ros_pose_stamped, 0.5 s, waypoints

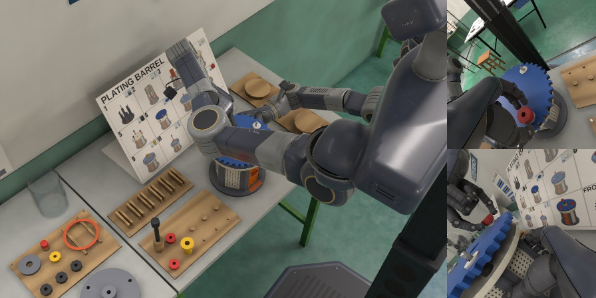R 456 -35 85, -39 91 -14, 92 39 0, 87, tips 15 -7 124, 21 95 125, 4 95 126, -13 95 122, -28 91 108. L 498 41 182, 0 0 -100, 99 13 0, 35, tips 15 -22 124, 24 -72 125, 6 -72 125, -10 -40 66, -21 -39 59. Base. Camera -102 819 1331, 37 -50 -78, -79 -61 2
right_pose: {position: {x: 0.4564, y: -0.0346, z: 0.0848}, orientation: {x: -0.416, y: -0.630, z: -0.361, w: 0.547}}
right_gripper: {position: 0.0865}
right_thumb: {thumb_x: 0.0151, thumb_y: -0.0067, thumb_z: 0.1244}
right_index: {index_x: 0.0207, index_y: 0.0947, index_z: 0.1253}
right_middle: {middle_x: 0.0042, middle_y: 0.0949, middle_z: 0.1258}
right_ring: {ring_x: -0.0127, ring_y: 0.0947, ring_z: 0.1217}
right_little: {little_x: -0.0280, little_y: 0.0915, little_z: 0.1084}
left_pose: {position: {x: 0.4979, y: 0.0414, z: 0.1819}, orientation: {x: -0.658, y: -0.753, z: -0.001, w: 0.001}}
left_gripper: {position: 0.0350}
left_thumb: {thumb_x: 0.0155, thumb_y: -0.0216, thumb_z: 0.1244}
left_index: {index_x: 0.0240, index_y: -0.0715, index_z: 0.1250}
left_middle: {middle_x: 0.0060, middle_y: -0.0716, middle_z: 0.1254}
left_ring: {ring_x: -0.0096, ring_y: -0.0403, ring_z: 0.0658}
left_little: {little_x: -0.0211, little_y: -0.0390, little_z: 0.0592}
base: {forward: 0.0000, left: 0.0000, turn_left: 0.000}

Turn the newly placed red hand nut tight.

right_pose: {position: {x: 0.4563, y: -0.0343, z: 0.0848}, orientation: {x: -0.416, y: -0.630, z: -0.360, w: 0.547}}
right_gripper: {position: 0.0718}
right_thumb: {thumb_x: 0.0151, thumb_y: 0.0223, thumb_z: 0.1265}
right_index: {index_x: 0.0204, index_y: 0.0770, index_z: 0.1263}
right_middle: {middle_x: 0.0041, middle_y: 0.0865, middle_z: 0.1250}
right_ring: {ring_x: -0.0126, ring_y: 0.0895, ring_z: 0.1224}
right_little: {little_x: -0.0280, little_y: 0.0918, little_z: 0.1089}
left_pose: {position: {x: 0.4969, y: 0.0425, z: 0.1823}, orientation: {x: -0.217, y: -0.976, z: 0.001, w: -0.001}}
left_gripper: {position: 0.0349}
left_thumb: {thumb_x: 0.0153, thumb_y: -0.0215, thumb_z: 0.1244}
left_index: {index_x: 0.0240, index_y: -0.0708, index_z: 0.1250}
left_middle: {middle_x: 0.0060, middle_y: -0.0717, middle_z: 0.1254}
left_ring: {ring_x: -0.0097, ring_y: -0.0404, ring_z: 0.0660}
left_little: {little_x: -0.0216, little_y: -0.0392, little_z: 0.0586}
base: {forward: -0.0002, left: 0.0001, turn_left: 0.000}
